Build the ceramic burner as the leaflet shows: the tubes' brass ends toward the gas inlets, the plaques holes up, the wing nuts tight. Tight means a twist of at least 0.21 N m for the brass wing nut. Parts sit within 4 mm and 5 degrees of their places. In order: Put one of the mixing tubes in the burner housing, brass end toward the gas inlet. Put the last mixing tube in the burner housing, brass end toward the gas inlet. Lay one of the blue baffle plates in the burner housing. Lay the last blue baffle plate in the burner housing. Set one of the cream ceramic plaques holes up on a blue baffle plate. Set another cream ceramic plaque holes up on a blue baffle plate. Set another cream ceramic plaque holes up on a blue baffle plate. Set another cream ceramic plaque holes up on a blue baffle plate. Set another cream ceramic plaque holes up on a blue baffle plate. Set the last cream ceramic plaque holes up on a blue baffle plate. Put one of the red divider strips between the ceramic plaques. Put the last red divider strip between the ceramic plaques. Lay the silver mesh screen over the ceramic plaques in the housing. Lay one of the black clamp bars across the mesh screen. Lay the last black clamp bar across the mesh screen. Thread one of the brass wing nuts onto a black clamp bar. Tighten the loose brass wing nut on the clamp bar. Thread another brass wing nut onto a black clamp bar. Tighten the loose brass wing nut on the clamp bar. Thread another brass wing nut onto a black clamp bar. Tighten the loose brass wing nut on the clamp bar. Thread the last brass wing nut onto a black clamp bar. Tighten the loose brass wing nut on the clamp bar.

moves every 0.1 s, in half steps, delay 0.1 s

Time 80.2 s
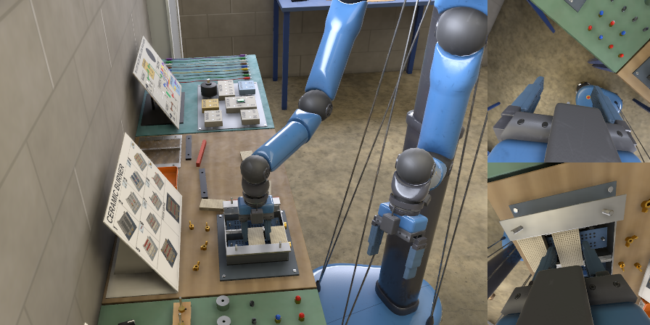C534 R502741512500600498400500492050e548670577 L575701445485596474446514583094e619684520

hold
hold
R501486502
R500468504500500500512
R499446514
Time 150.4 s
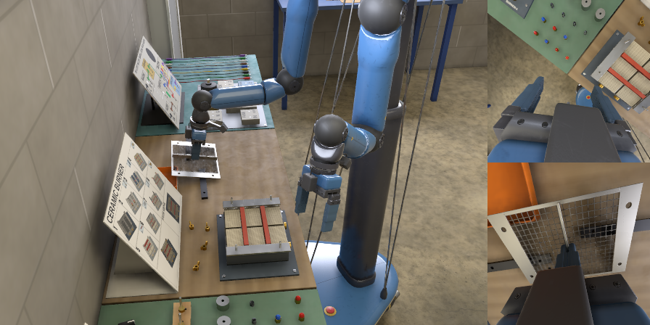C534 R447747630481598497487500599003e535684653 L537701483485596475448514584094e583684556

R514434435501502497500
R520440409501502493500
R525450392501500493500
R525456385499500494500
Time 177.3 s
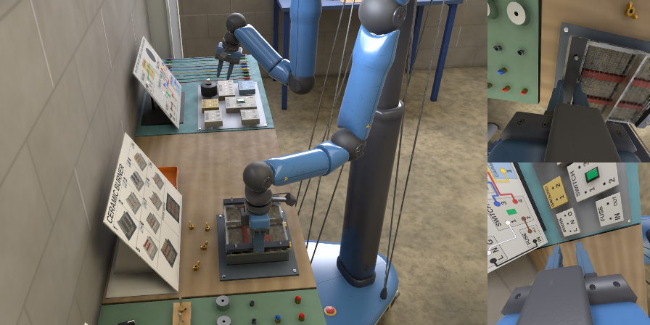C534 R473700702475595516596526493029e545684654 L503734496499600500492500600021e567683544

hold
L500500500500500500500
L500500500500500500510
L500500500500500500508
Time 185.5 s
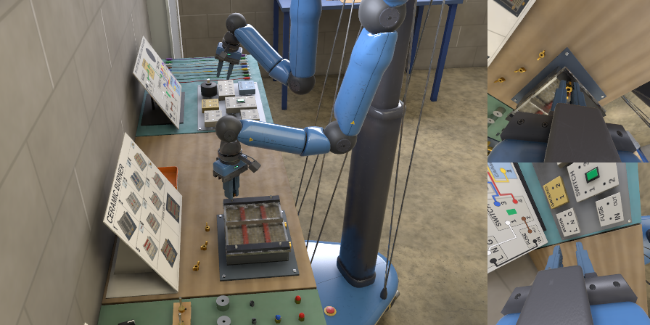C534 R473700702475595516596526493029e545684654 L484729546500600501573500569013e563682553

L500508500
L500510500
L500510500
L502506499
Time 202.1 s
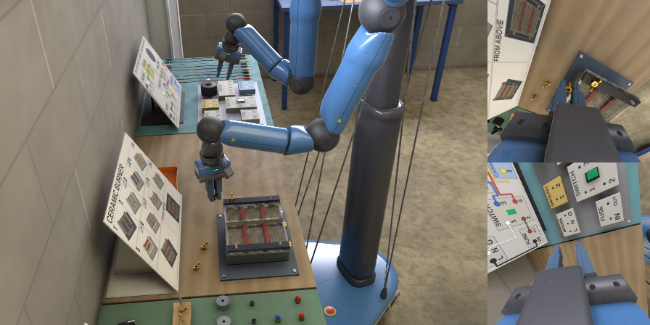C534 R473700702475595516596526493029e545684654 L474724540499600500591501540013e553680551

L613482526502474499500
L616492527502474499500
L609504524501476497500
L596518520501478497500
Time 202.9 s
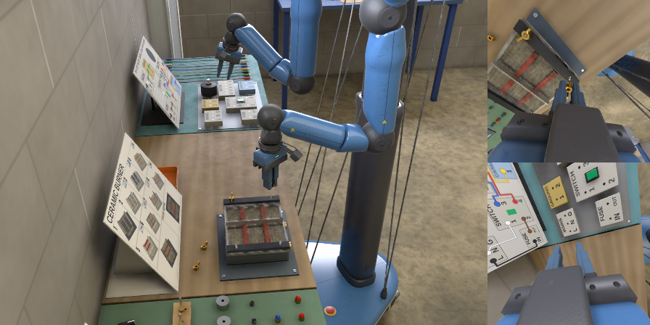C534 R473700702475595516596527493029e545684654 L514723549500600500574500568013e591684555

L500506500
L500502500
hold
hold
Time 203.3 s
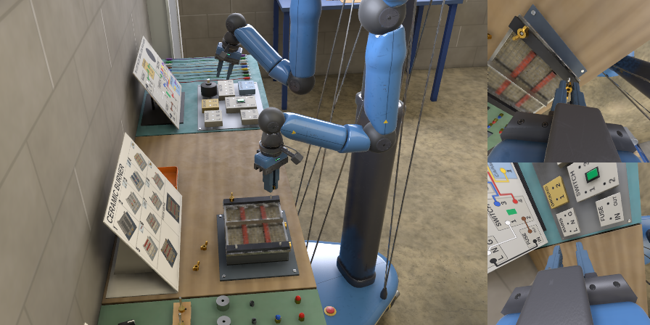C534 R473700702475595516596526493029e545684654 L514725549500600500573500568013e592684555

hold
hold
hold
L500502500
L499504503
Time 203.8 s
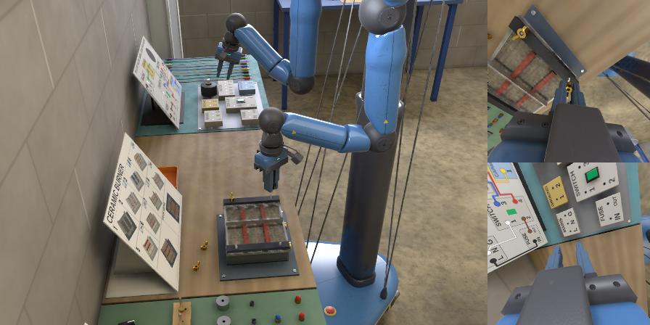C534 R473700702475595516596526493029e545684654 L514725549500600500573500568013e592684555

L501506502
L500508500
L500510500
L500510500
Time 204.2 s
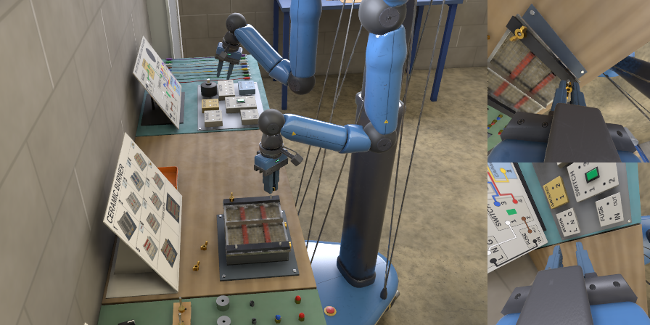C534 R473700702475595516596526493029e545684654 L514726549500600500573500568013e592684555

L500510500
L500508500
L502508499
L502510499
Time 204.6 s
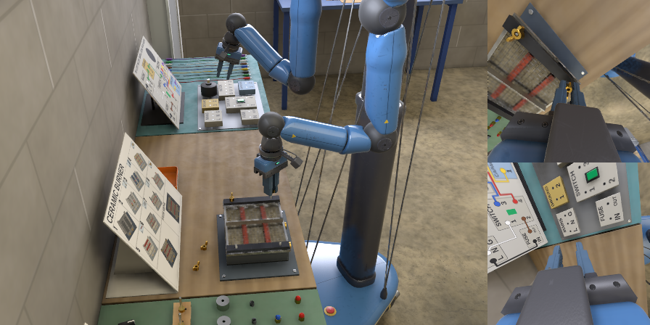C534 R473700702475595516596526493029e545684654 L514728549500600500573500568013e592684555

L500510500
L500508500
L500508500
L500508500
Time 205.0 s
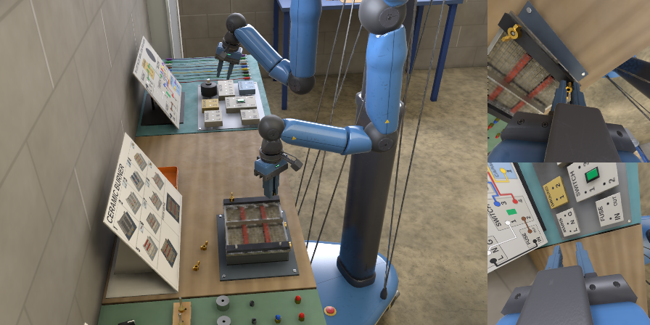C534 R473700702475595516596526493029e545684654 L514731549500600500573500568013e593684556

L500506500
L500504500
hold
hold
L501502502500522500500
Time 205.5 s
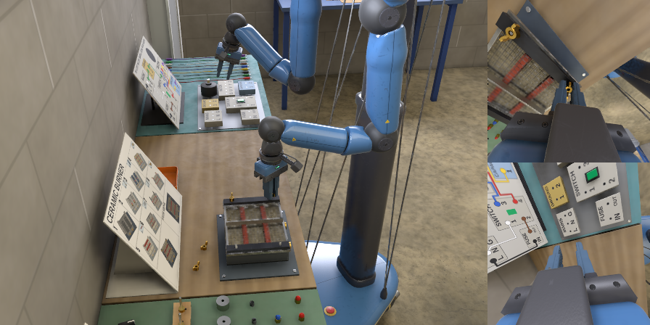C534 R473700702475595516596526493029e545684654 L514732549500600500573500568013e593684556

L501502502500550500500
L501502502500574500500
L501502502500592500500
L501502502500598500500
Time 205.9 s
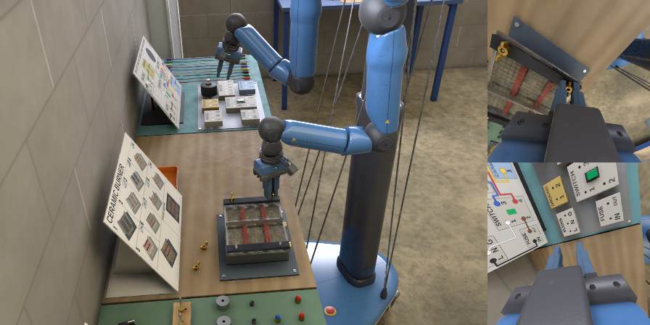C534 R473700702475595516596526493029e545684654 L514732549500600500592500540013e593684556

L501504502500600500500
L501502502500600500500
L501502502500596500500
L501502502500582500500
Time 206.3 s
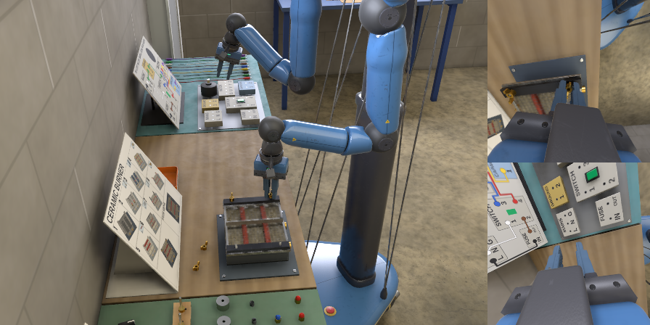C534 R473700702475595516596526493029e545684654 L514732549500600500594500466013e593684556

L501502502500562500527
L501502502500538500500
L501502502500518500500
hold
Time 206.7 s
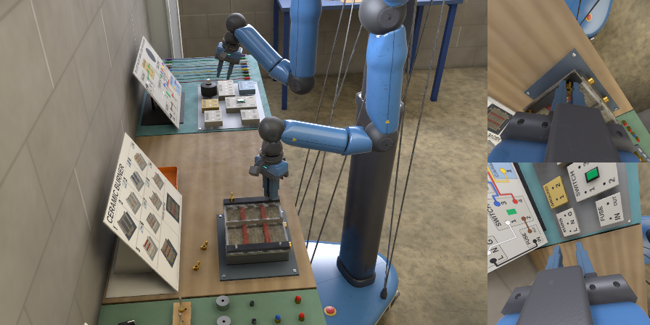C534 R473700702475595516596526493029e545684654 L514732549500600500568500427013e593684556

hold
hold
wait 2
L503498505
L500494509
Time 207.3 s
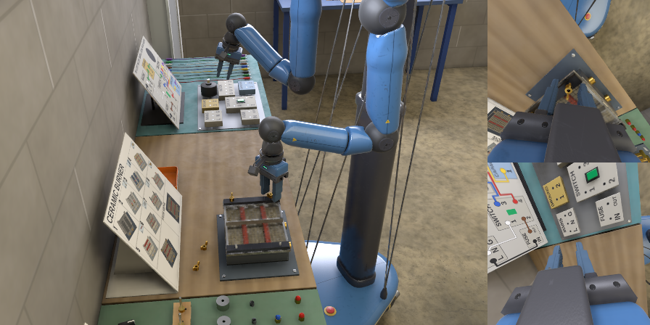C534 R473700702475595516596526493029e545684654 L514732549500600500566500425040e593684556

L486494499500494500500
L467498486500490500500
L461500487502488499500
L460500495500488500500
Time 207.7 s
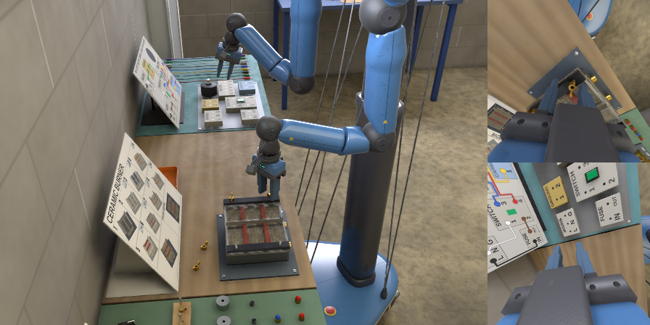C534 R473700702475595516596527493029e545684654 L511731549500600500569500428040e590684555

L469500510500488500500
L480500525500488500500
L496500534501488502500
L512500539501488502500
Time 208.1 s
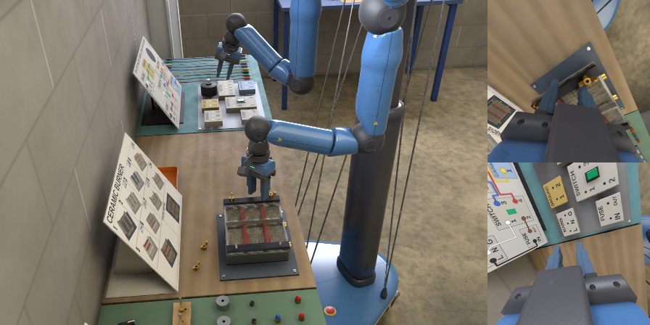C534 R473700701475595516596526493029e545684654 L504731550501600500576499435040e583684555

L525500536500486500500
L531500531500486500500
L535498513500488500500
L534500495500488500500
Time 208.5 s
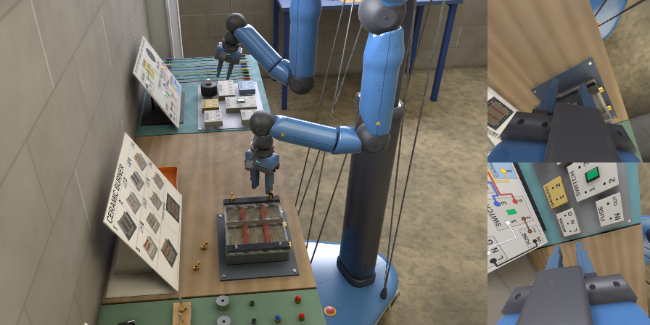C534 R473700702475595516596526493029e545684654 L508731558500600500582500443040e588684554

L524500477502488499500
L512500464502488499500
L494500453500488500500
L478500448500488500500
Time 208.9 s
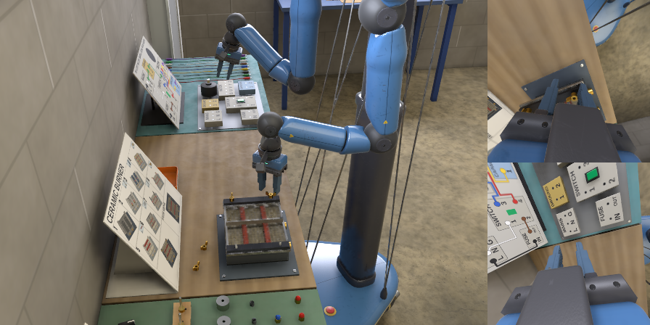C534 R473700702475595516596526493029e545684654 L513731554500600501587500450039e593684555

L468500458500488500500
L464500477497488499500
L465500499497488499500
L471500518500488500500
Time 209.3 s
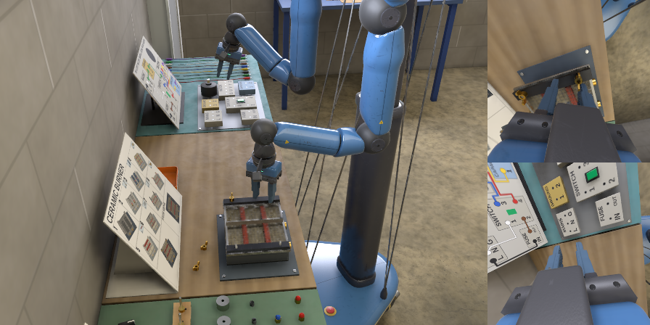C534 R473700702475595516596526493029e545684654 L507732545500600500591500459040e586684555

L485500531500488500500
L500498541500486500500
L513498543500486500500
L520500539500488500500
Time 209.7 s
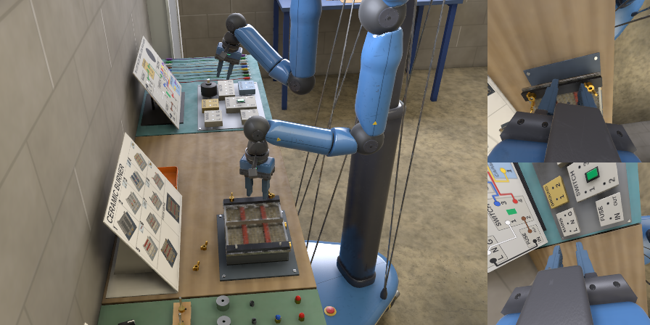C534 R473700701475595516596526493029e545684654 L504732551500600500595500468040e583684555

L528500521501488502500
L532500505501488502500
L531500485500488500500
L524502468502488499500
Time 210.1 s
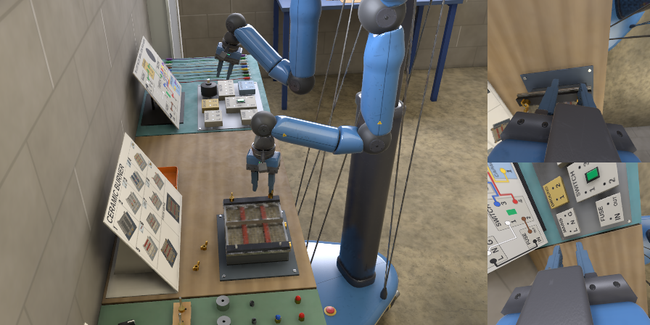C534 R473700702475595516596526493029e545684654 L509731556499600500597501477039e589684554

L510502453502486499500
L495500446499488498500
L482500451497488499500
L473500467500488500500
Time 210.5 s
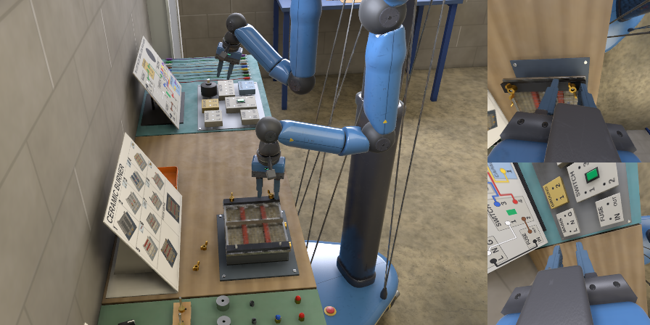C534 R473700702475595516596527493029e545684654 L512732547500600500599500487040e590684556

L468500488500488500500
L467498507498488501500
L475498525498488501500
L486500537500488500500
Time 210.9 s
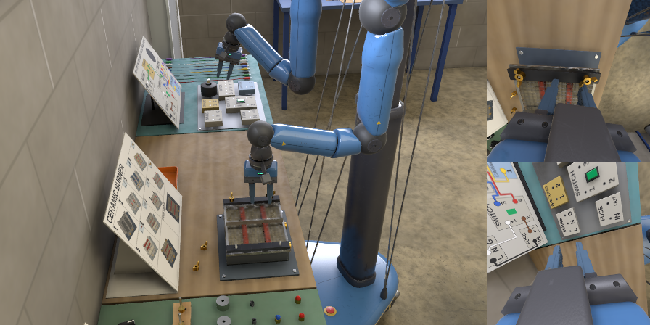C534 R473700701475595516596526493029e545684654 L505732544500600500600500496040e584684555

L498500545500488500500
L506500544500488500500
L519500530500488500500
L529500516501486502500
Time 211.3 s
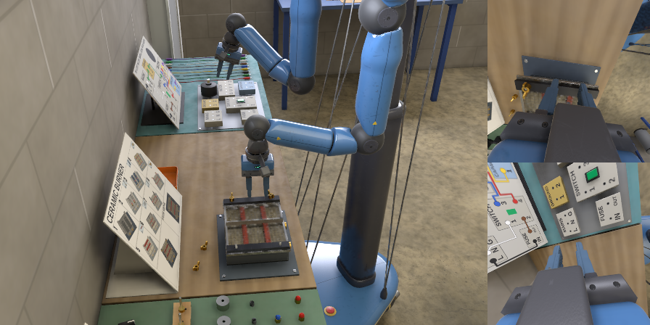C534 R473700702475595516596526493029e545684654 L504732553500600499600500505040e583684555

L532500496503486501500
L531500478502488499500
L526500460500488500500
L516500447500488500500
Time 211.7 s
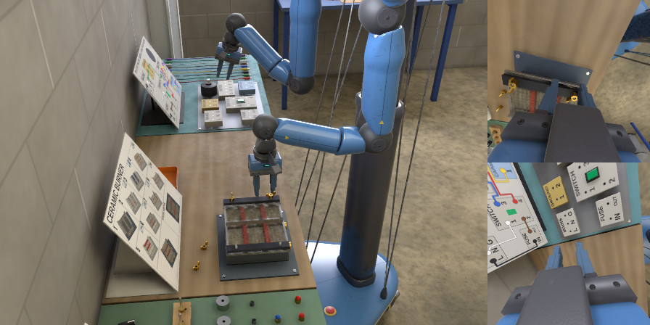C534 R473700702475595516596526493029e545684654 L510732552500600500599500515039e590684555

L500500447499488498500
L487500459499488498500
L474500478500488500500
L467500493498488501500
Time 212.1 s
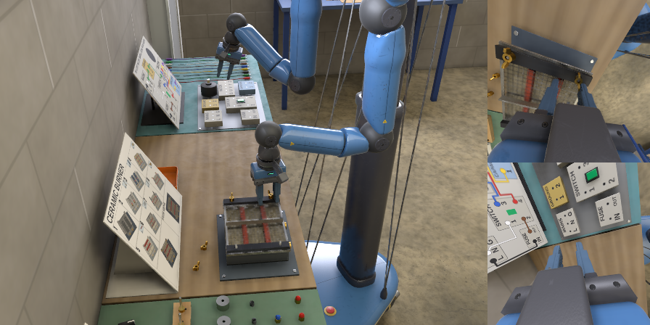C534 R473700702475595516596527493029e545684654 L511732542500600500597500525040e589684556

L467498514498488501500
L475500532500488500500
L482500542500488500500
L490500544500488500500
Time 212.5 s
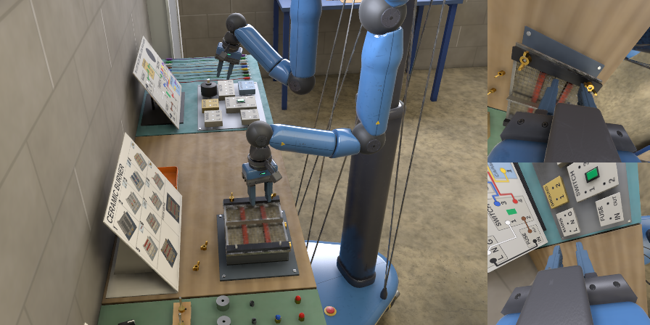C534 R473700701475595516596526493029e545684654 L505732544500600500594500534040e583684555

L506498536500486500500
L523498524501486502500
L533500507501488502500
L538500490502488499500
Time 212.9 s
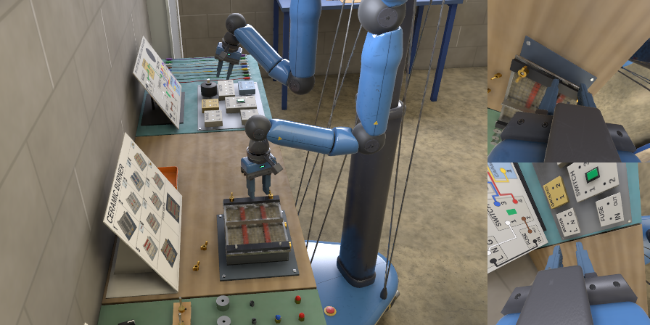C534 R473700702475595516596526493029e545684654 L505732552500600500590500543039e585684555

L536500475502488499500
L531502469500488500500
L522502486
L508502507
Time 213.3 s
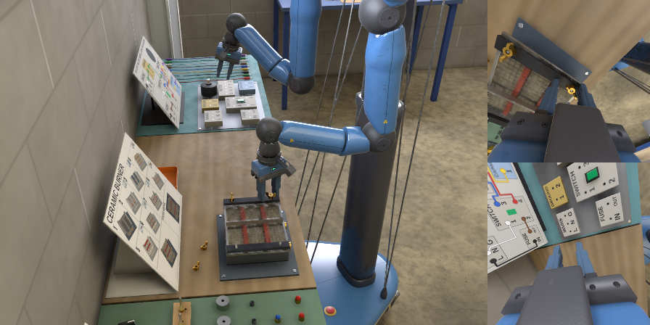C534 R473700702475595516596526493029e545684654 L513732548500600500586500551040e592684556

L501500511
hold
hold
L500500500
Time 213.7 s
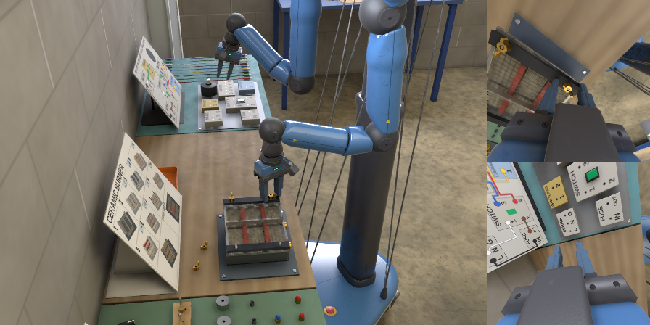C534 R473700702475595516596526493029e545684654 L514732549500600500586500552040e593684556

hold
hold
L500500500500500500460
hold
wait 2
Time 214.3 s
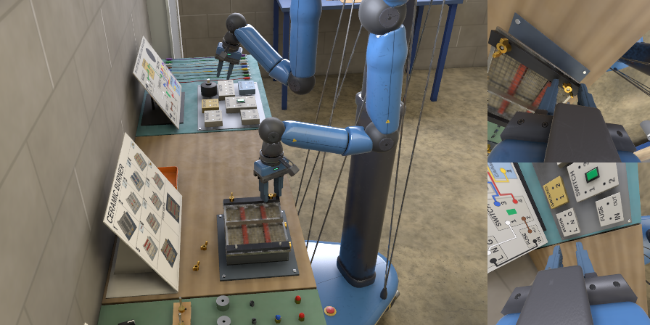C534 R473700702475595516596526493029e545684654 L514732549500600500586500552040e593684556

hold
hold
hold
hold
L500500500500508500500
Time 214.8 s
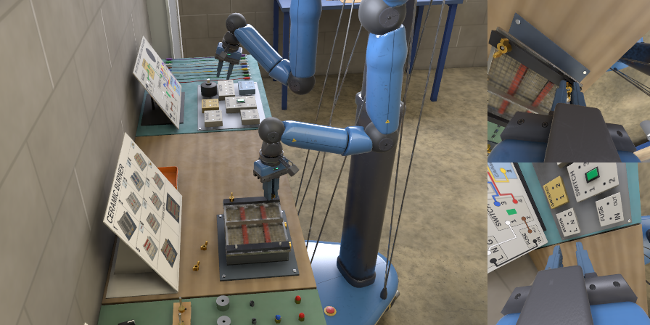C534 R473700702475595516596526493029e545684654 L514732549500600500586500552012e593684556

L500500500500522500500
L500500500500540500500
L500500500500554500500
L500500500500562500500
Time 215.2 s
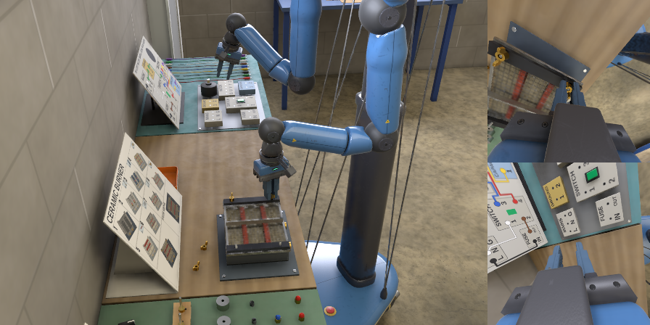C534 R473700702475595516596526493029e545684654 L514732549500600500593500536012e593684556

L500500500500566500500
L500500500500566500500
L500500500500566500500
L500500500500556500500
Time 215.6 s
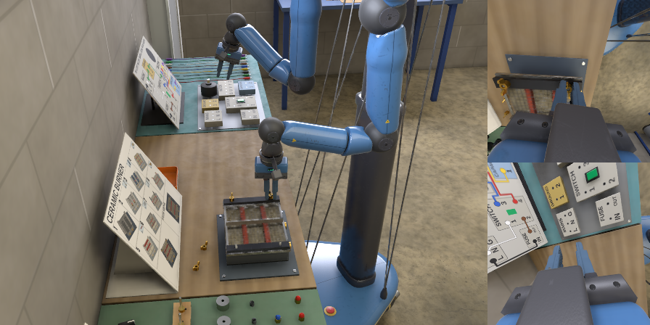C534 R473700702475595516596526493029e545684654 L514732549500600500599500489012e593684556

L500500500500540500500
L500500500500482500500
hold
hold
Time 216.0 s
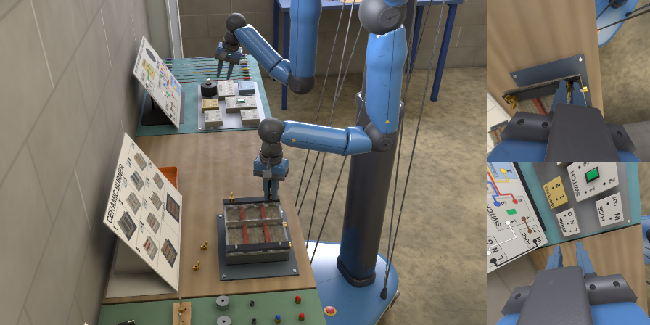C534 R473700702475595516596526493029e545684654 L514732549500600500596500471013e593684556

hold
hold
L500500500500498500514
hold
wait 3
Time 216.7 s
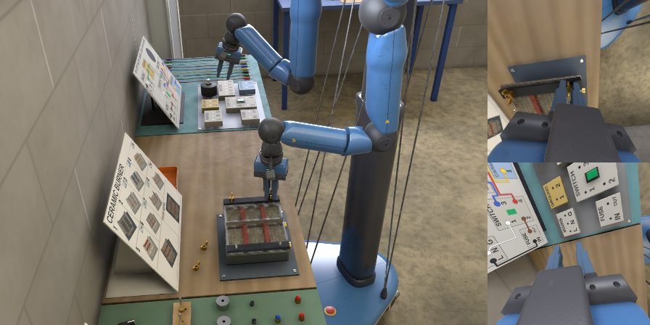C534 R473700702475595516596526493029e545684654 L514732549500600500597500476014e593684556

L500500500500500500500
hold
hold
L500486500
L496470497500500500504
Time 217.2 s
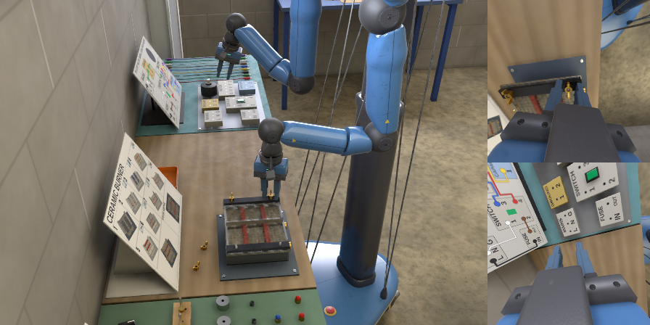C534 R473700702475595516596526493029e545684654 L514732549500600500597500476027e593684556

L480454488500502500500
L458446478500506500500
L426460466500510500500
L402484452500514500500
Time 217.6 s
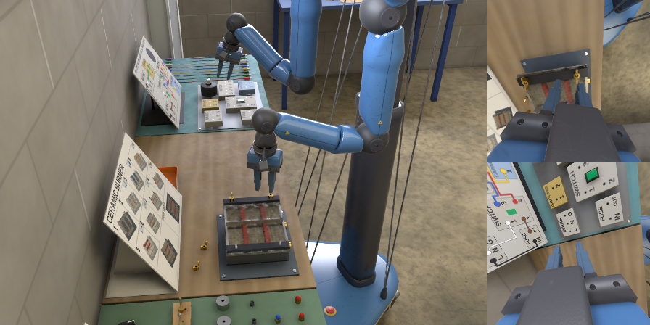C534 R473700702475595516596527493029e545684654 L507722546500600500596500473031e586684555

L397500443500516500500
L399508437500514500500
L402514435498514501500
L407520433498516501500
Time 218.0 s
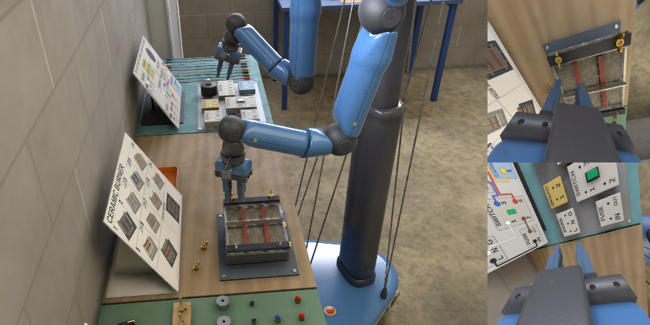C534 R473700702475595516596526493029e545684654 L484723533501600501593500462031e563682551

L416538435498516501500
L426558441499514503500
L446574457499512503500
L468580476499512503500
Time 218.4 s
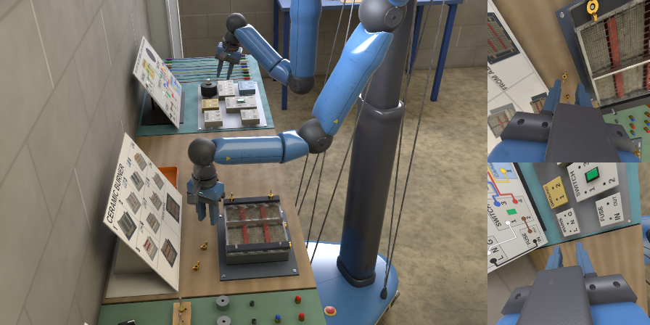C534 R473700702475595516596526493029e545684654 L466733519501600501588500452031e544675543

L488564491498508501500
L499540498498504501500
L501518502
hold
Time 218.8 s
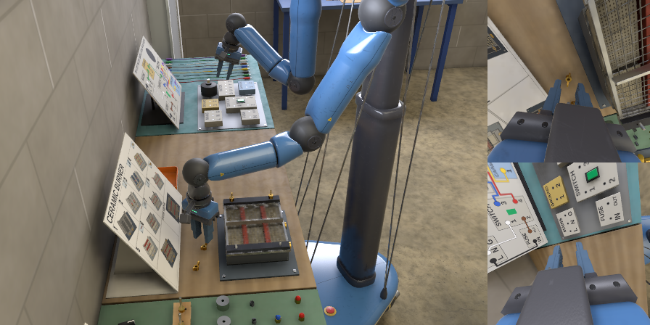C534 R473700702475595516596526493029e545684654 L464745517501600500585499447031e538672541

hold
hold
hold
L500514500
L503526501
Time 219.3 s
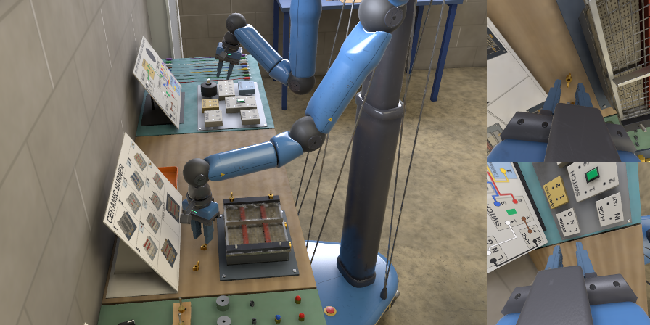C534 R473700702475595516596526493029e545684654 L464745517500600500585500447031e538672541

L501534502
L500536500499500503500
L500530500
L500520500
